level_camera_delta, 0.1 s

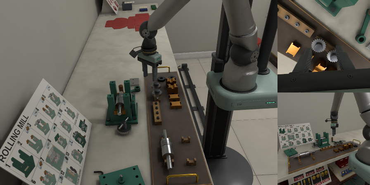R 16 559 959, -1 100 0, -68 0 73, 50. Base. Camera 718, -4 56 83, 100 7 0

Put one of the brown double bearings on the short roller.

R538523523499528499500 B500500500
